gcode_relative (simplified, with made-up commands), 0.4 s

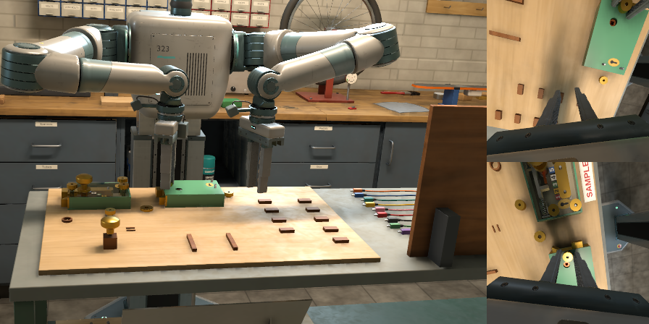R 437 -71 943, 0 0 -100, -94 35 0, 31. L 512 144 959, 0 0 -100, -93 -36 0, 36. Base. Camera 2021 -291 1481, -93 24 -28, 23 97 7

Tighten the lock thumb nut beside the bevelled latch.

T1 G91 G1 X-0.2 Y0.9 Z0.5 A0.0 B0.0 C-31.9 S13.4
